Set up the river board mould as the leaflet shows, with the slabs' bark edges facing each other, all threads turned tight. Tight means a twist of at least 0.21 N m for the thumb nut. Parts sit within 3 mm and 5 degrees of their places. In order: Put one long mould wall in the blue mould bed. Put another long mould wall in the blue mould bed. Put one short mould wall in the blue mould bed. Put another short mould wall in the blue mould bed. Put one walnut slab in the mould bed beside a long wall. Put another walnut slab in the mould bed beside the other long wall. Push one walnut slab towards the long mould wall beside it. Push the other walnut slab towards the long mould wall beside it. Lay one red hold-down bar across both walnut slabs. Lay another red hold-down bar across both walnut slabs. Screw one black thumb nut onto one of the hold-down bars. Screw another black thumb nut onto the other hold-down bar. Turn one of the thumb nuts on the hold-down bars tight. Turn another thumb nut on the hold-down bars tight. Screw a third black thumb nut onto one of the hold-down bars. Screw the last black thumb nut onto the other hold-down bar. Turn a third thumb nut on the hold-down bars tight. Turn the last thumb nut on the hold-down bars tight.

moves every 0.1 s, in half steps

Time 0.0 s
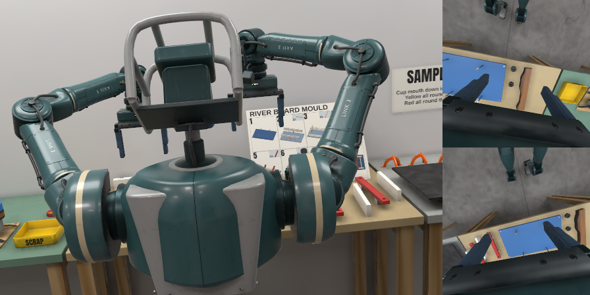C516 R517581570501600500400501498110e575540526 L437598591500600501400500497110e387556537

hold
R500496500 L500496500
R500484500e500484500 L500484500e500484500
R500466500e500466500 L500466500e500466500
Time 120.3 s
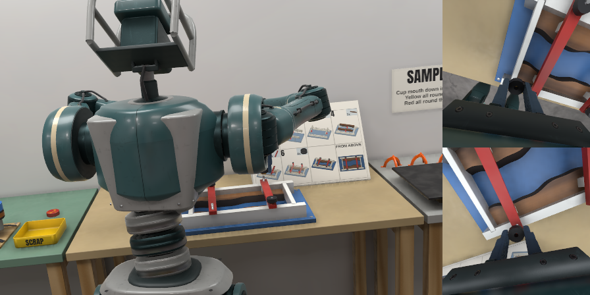C516 R522641662500600500401500511031e556573597 L462639617499600500599501516030e390566622

L582500462500446500500
L571504467500452500500
L553512475500464498500
L531516486500478498500
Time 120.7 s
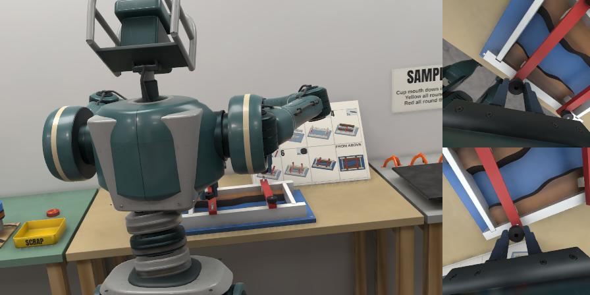C516 R522641662500600500401500511031e556573597 L478640609500600500587500549030e406568623

L513510494
hold
hold
hold
R498504500 L498504502502500500500
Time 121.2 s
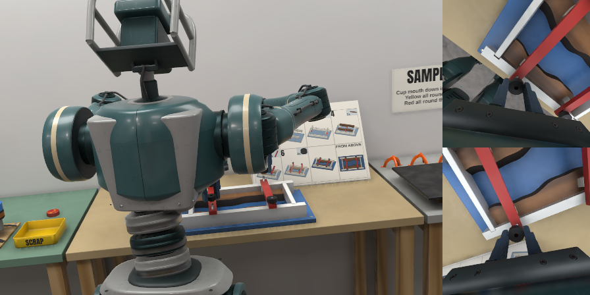C516 R522641662500600500401500511031e556573597 L479641609500600500586500551030e407569622

R496508502 L500508504504500500500
R496514502 L500512502
R498516500 L500514500
R500516500 L500516500
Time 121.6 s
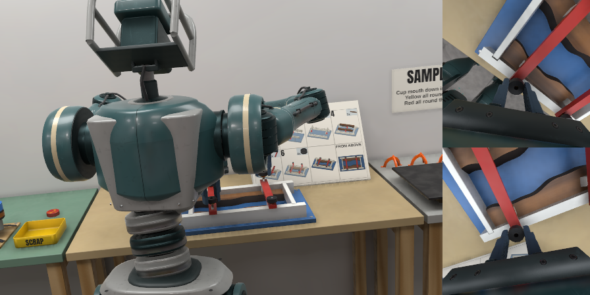C516 R521644662500600500401500511031e555574597 L479644609501600501586499551030e408570623

R500512500 L500514500
R500508500 L500510500
hold
hold
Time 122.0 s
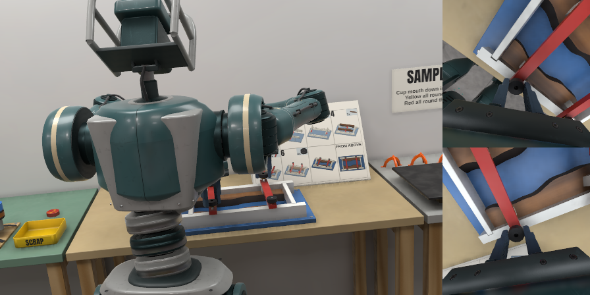C516 R521645662500600500401500511031e555575597 L479646609500600501586499551030e408571623

hold
R500506500 L500504500
R500510500 L500510500
R500512500 L500512500
R500508500500508500500 L500508502500506500500
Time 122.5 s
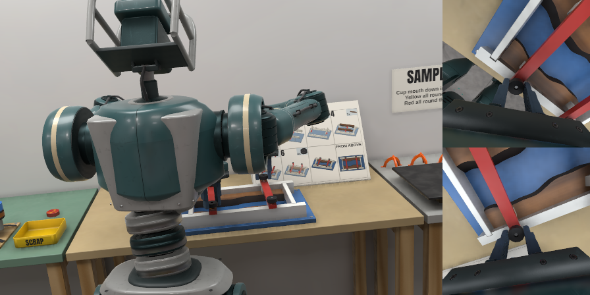C516 R521647662500600500401500511031e555576597 L479647609501600501586499551030e408572623

R500504500500546500500 L498504502500544500500
R500504500500588500500 L498504502500586502500
R500504500500610500500e498494502 L498504500500608502500
R500504500500616500500 L498504500500612500500
